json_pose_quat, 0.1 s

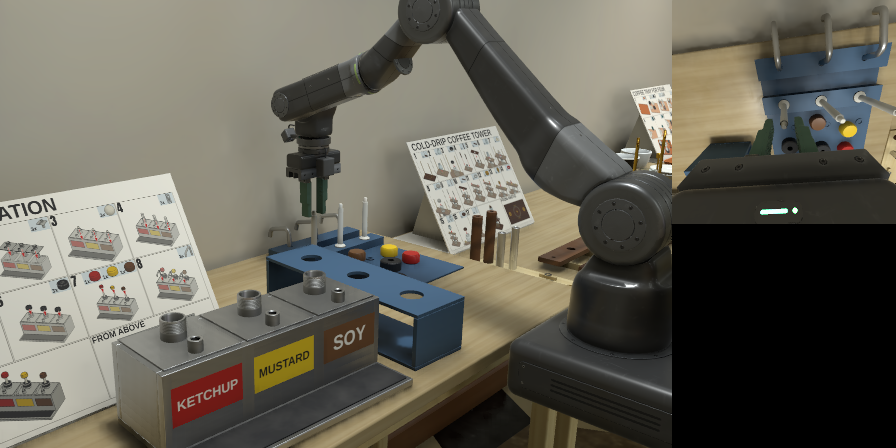R 718 -23 120, 0 0 -100, -4 -100 0, 30. Base. Camera -300 997 503, 66 -70 -28, -73 -69 1
{"arm": {"position": [0.718, -0.023, 0.120], "rotation": [0.001, 1.000, -0.018, -0.001], "gripper": 0.030}, "base": [0.000, 0.000, 0.000]}

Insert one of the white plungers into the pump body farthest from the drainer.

{"arm": {"position": [0.718, -0.023, 0.095]}}
